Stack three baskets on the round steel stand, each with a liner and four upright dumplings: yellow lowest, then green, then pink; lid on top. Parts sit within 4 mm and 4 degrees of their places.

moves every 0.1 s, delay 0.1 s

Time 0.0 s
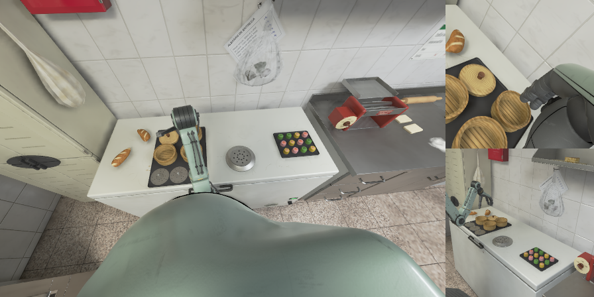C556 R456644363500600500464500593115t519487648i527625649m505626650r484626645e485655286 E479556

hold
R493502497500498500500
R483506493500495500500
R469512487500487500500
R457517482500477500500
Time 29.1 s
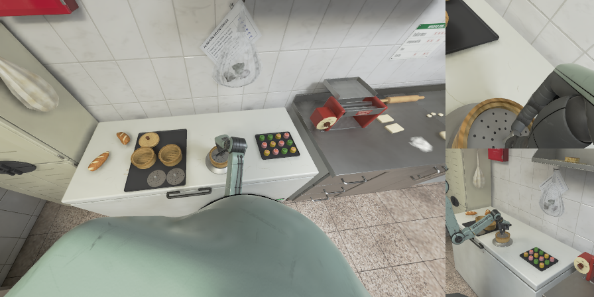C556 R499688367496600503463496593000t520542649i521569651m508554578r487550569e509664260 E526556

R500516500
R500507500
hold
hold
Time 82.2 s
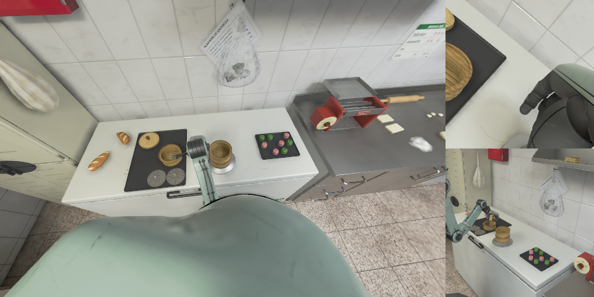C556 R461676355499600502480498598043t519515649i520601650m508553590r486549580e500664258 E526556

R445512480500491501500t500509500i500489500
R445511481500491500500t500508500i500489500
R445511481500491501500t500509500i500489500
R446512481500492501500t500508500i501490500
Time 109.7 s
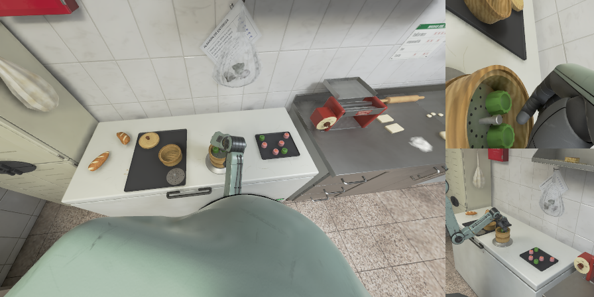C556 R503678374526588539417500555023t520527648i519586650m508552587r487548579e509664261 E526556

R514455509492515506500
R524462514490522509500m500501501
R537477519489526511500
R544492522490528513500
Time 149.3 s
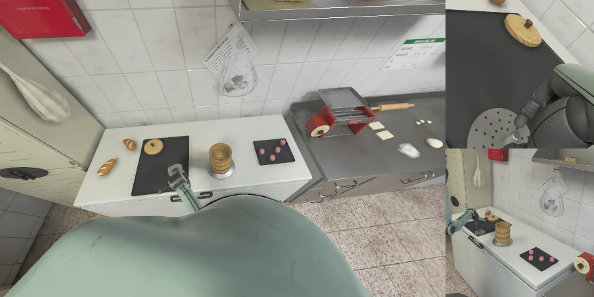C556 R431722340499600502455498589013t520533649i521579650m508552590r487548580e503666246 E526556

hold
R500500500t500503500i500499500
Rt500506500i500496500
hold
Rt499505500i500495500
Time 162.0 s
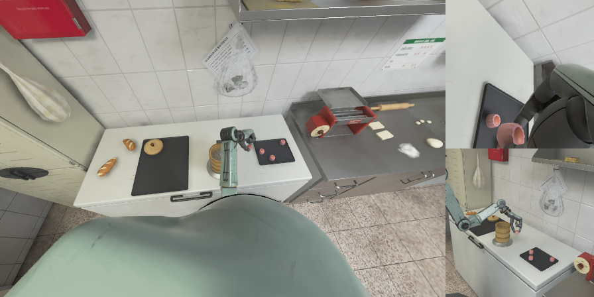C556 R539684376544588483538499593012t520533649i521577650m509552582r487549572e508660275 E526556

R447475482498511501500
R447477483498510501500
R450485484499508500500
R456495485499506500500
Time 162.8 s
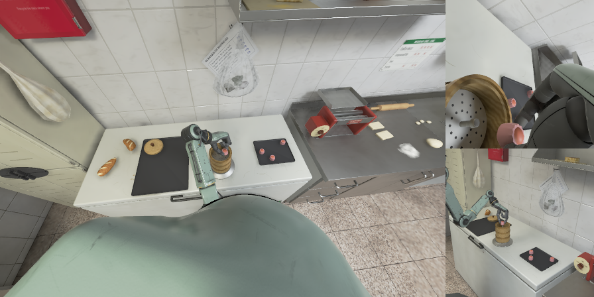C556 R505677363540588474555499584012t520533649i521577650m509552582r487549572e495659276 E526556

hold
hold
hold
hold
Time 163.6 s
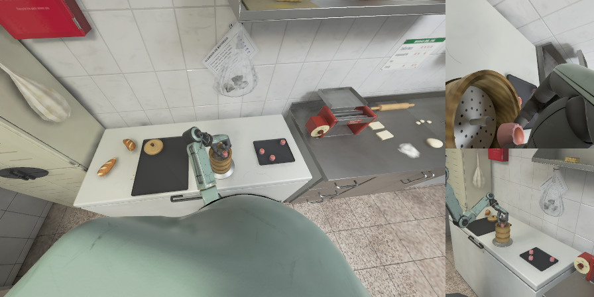C556 R505685363539588474555501584012t520533649i521577650m509552582r487549572e496660274 E526556

R500521500
R500515499
R500508499
R500502500
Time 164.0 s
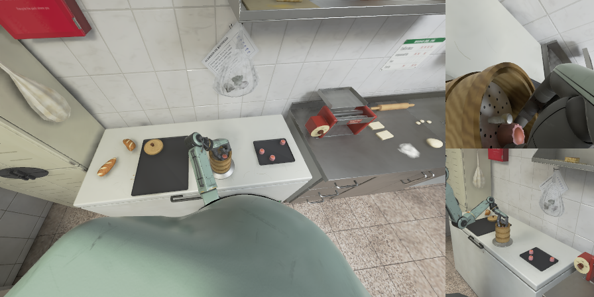C556 R505692363539588474555500584012t520533649i521577650m509552582r487549572e497661272 E526556

hold
hold
Rt501503499i500497499
Rt500501500i500499500
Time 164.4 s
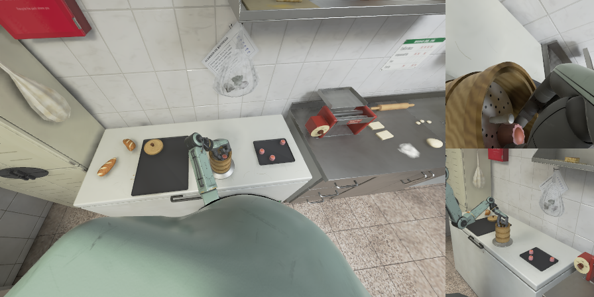C556 R505692363539588474555500584012t520533649i521577650m509552582r487549572e497661272 E526556

Rt500499500i500501500
hold
Rt500499500i500501500
Rt500499500i500501500
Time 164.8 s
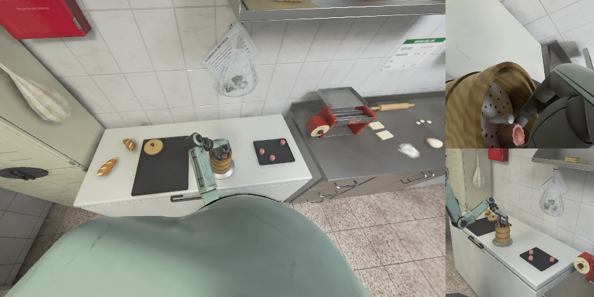C556 R505691363539588474555500584014t520532649i521578650m509552582r487549572e497661272 E526556

Rt500497500i499503500
Rt500494500i499506500m500500502r500500502
Rt500495500m500500503r500499505
Rt500498500m499501504r500499506
Rm499501504
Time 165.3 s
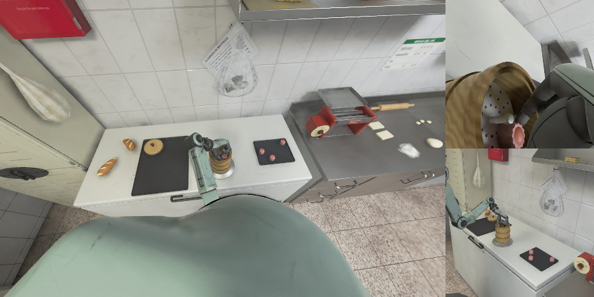C556 R505691363539588474555500584023t519526649i520584650m509552584r487549576e497661272 E526556

Ri500501500m500500503r500500503
R500499500m500500503
R500494500
R500487500m500500502
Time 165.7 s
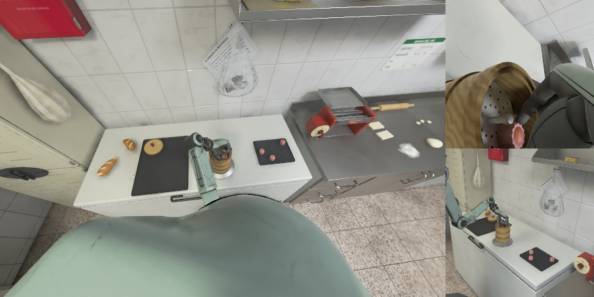C556 R505690363539588474555500584023t519527649i520586650m508552588r487548580e497661272 E526556

R501476500
R503467501500500501500
R513470504502501503500
R524480508504501506500
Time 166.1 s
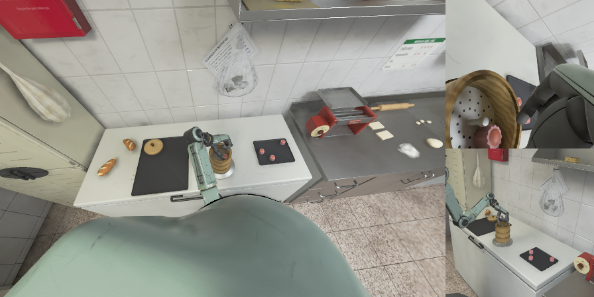C556 R508678364537590475555500583023t519527649i520586650m508552589r487548580e497659275 E526556

R538496512507501511500
R549509516510502515500
R553518516511502516500
R552523516512502516500
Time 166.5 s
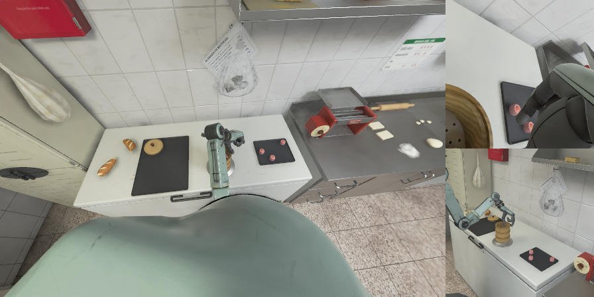C556 R523680370520597485557501582023t519527649i520586650m508552589r487548580e503660275 E526556

R550526516513502516500
R549526515513502516500
R550528515513502517500
R552529516514502517500
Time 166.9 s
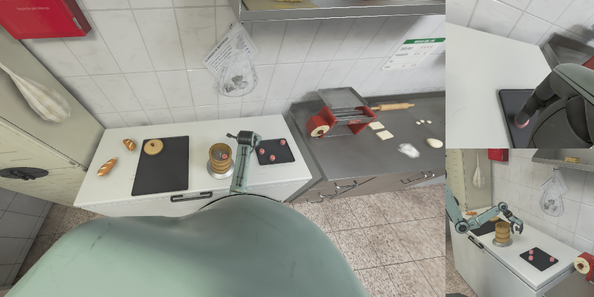C556 R544691378495600502559501581023t519527649i520586650m508552589r487548580e513662270 E526556

R553529516514503517500
R552529516514503517500
R547528515512502514500
R540528512510502510500
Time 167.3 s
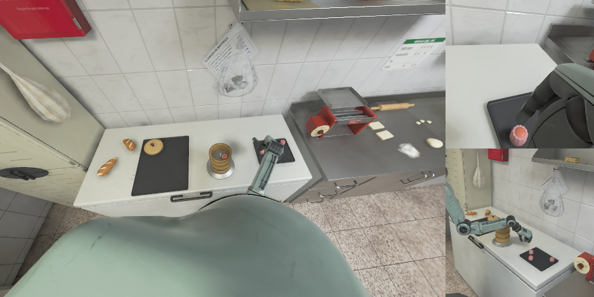C556 R568704387468592523560501580023t519527649i520586650m508552589r487548580e527659273 E526556

R530527509507502507500
R518524506
R508517503
R502509501
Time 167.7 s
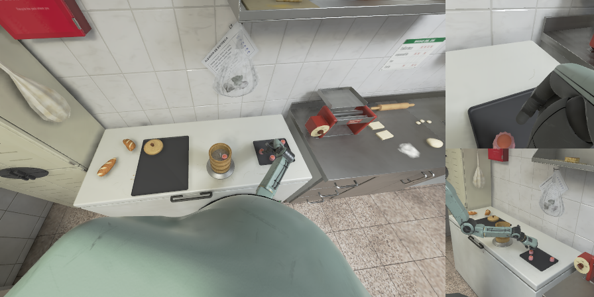C556 R577713390462588528561501579023t519527649i520586650m508552589r487548580e533656277 E526556

hold
R499500500
hold
hold
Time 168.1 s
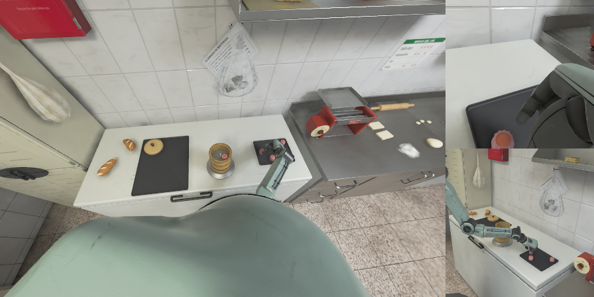C556 R577714390463588529562500579023t519527649i520586650m508552589r487548580e534656277 E526556

R495509508t500499500i500501500
R491518514t500498500
R492522511
R496522504
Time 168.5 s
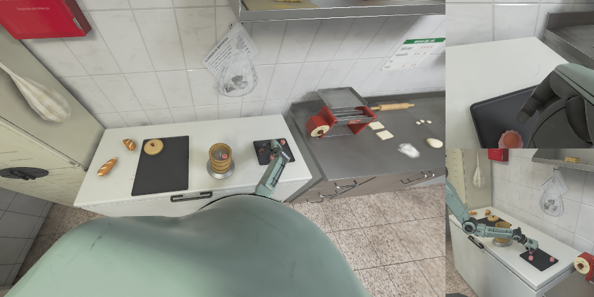C556 R575720394463588528562500579024t519526649i520587650m508552589r487548580e534654280 E526556

R499513501
R500504499501501500500
hold
R499500500500500500500
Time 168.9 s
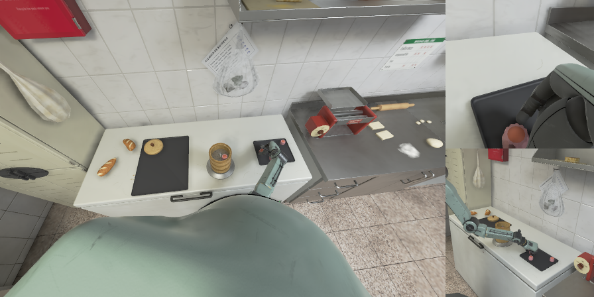C556 R574724394463588529562500578025t519525649i520587650m508552589r487548580e534653282 E526556

Rt500502500i500497500
Rt500506500i500494500
Ri500494500
R500500499t500505500i500494500
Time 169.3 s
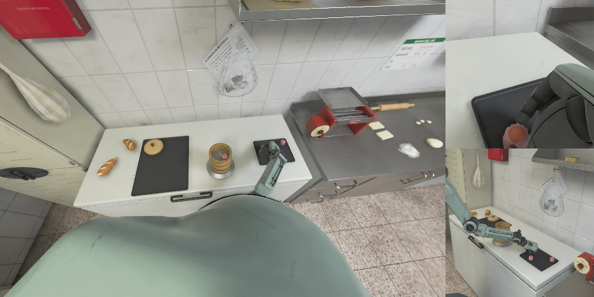C556 R574724394463588529562500578020t519529649i520583650m508552589r487548580e534653282 E526556

Rt500504500i501494500
Rt500504500i501496500
Rt500502499i500496499
Rt500504499i500495498m500500497r500500497
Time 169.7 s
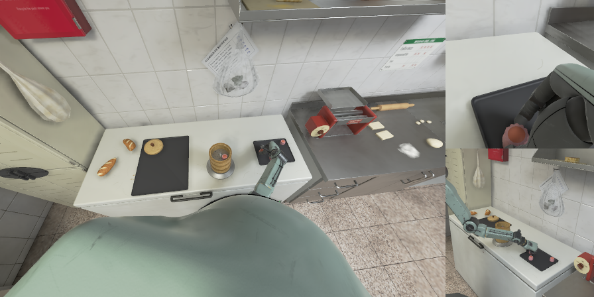C556 R574724394463588529562500578015t520531649i521579651m508552589r487548580e534654282 E526556

R500499500t501506499i501493499m500500496r500500496
R500494500i501494499
R500486500m500500496r500500497
R498472500
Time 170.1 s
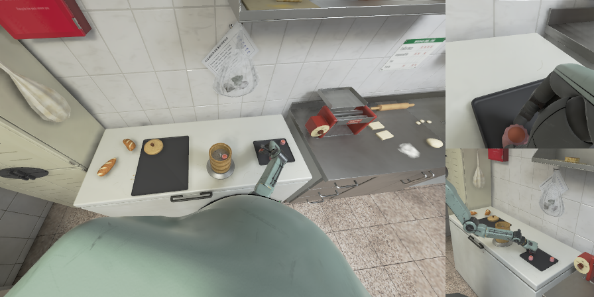C556 R574721394463588529562500578014t520532649i521578650m508552585r487548575e534654281 E526556

R494460499t500505499m500500497r500501497
R487453497500499500500
R480451494500498500500
R471452492500498500500
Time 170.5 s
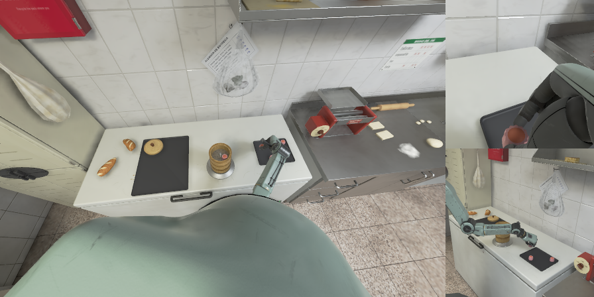C556 R570705393463588529562499579013t520533649i521577650m508553582r487549573e531656277 E526556

R461456490499498501500
R453463487499497501500
R449469486
R446475485500498501500
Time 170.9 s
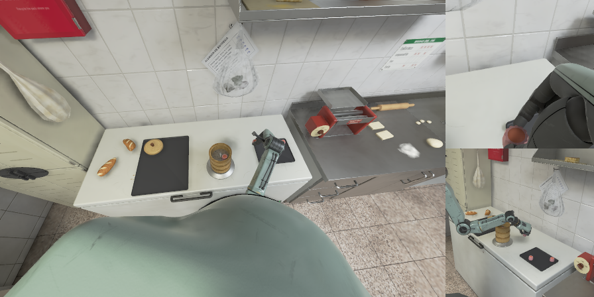C556 R553687388463589528560500580013t520533649i521577650m508552582r487549573e523660271 E526556

R443479485500497501500
R442484485
R441487484500497501500
R441490483
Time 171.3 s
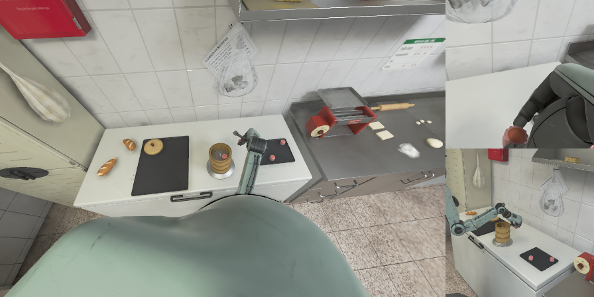C556 R525677380462588528557499582012t520533649i521576650m508552582r487549572e513664261 E526556

R441493483499498501500
R442495484499498501500
R446498486500498501500t501505499m500500499
R459504489500498501500
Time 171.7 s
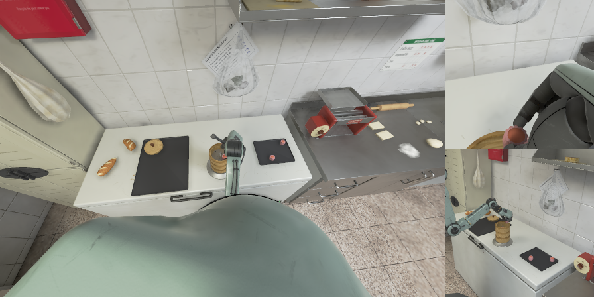C556 R502675374462588527556500583012t520533649i521576650m508552582r487549572e509665256 E526556

R474510493
R488509497
R497504499
hold
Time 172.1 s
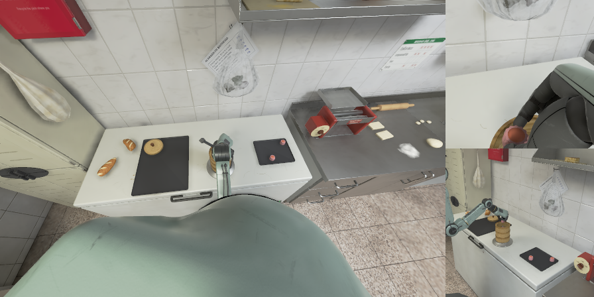C556 R493678371461588526555500583012t520533649i521576650m508552581r487549572e507666251 E526556

hold
hold
hold
R500508500
R500517500
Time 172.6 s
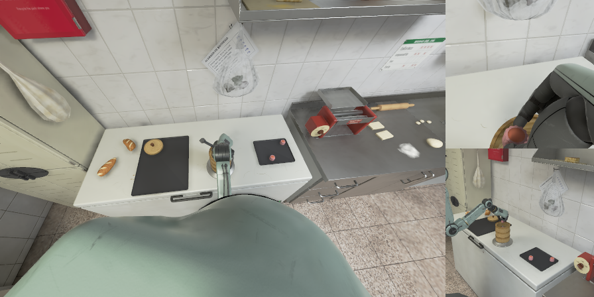C556 R493678371460588526555500584012t520533649i521576650m508552581r487549572e507666251 E526556

R500523499
R501525499
R501521500
R500514500
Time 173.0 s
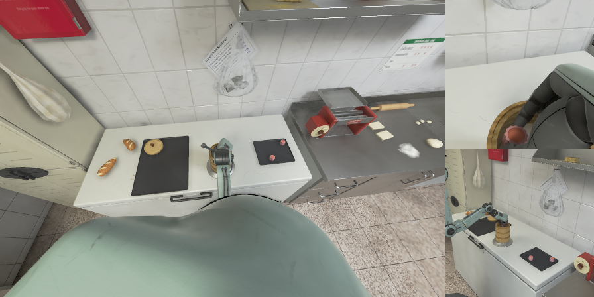C556 R493689371460588526555500584012t520533649i521576650m508552581r487549573e507666247 E526556

R500507500
hold
hold
hold
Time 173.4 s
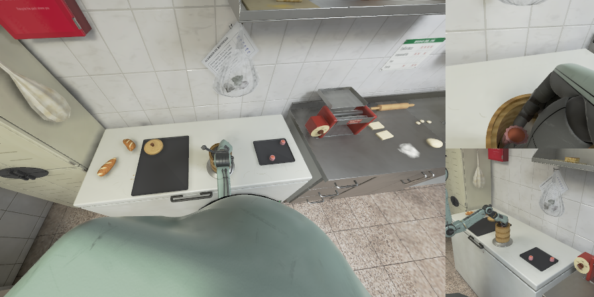C556 R493691371460588526555500584012t520533649i521576650m508552581r487549572e507666246 E526556

hold
Rt501502500i500498500
Rt499500500i500500501
Rt500499500i500501500
hold
Rt500499500i500501499
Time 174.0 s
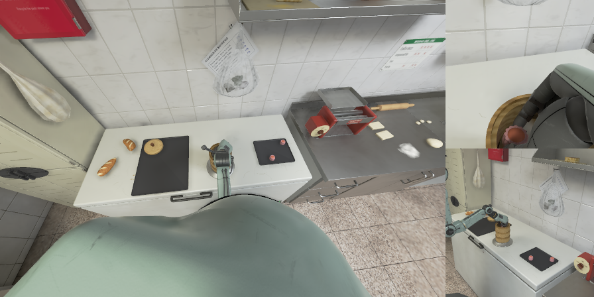C556 R493691371460588526555500584013t520532649i521577651m508552581r487549572e507666246 E526556

Rt500499500i500502500
Rt500495500i499506500m500500501
Rt500494500i499507500m500500503r500499503
Rm500499504r500499505
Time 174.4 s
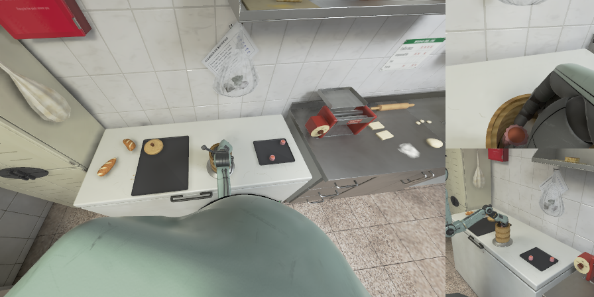C556 R493691371460588526555500584017t520530649i521580650m508552581r487549572e507666246 E526556

Rt500499500m500499504r500499506
Rm500499504
Rm500500503
R500496500r500500501
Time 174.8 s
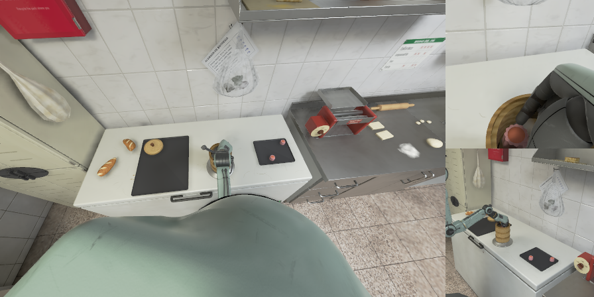C556 R493691371460588526555500584022t520527649i520585650m508551587r487548579e507666246 E526556

R500490500i499500500m499501502
R501479500
R502465500
R510462501m500501501
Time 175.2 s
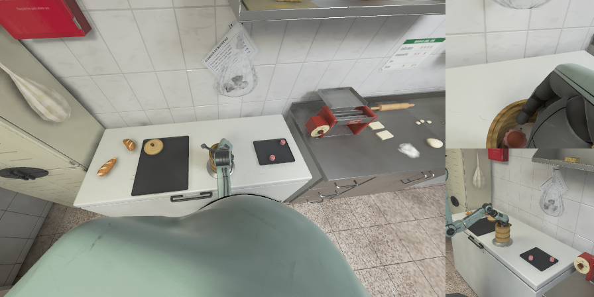C556 R493686371460588526555500584023t520527649i519585650m508552589r487548579e507666247 E526556

R524468502
R540483502500501500500
R553499503
R560512503499502500500
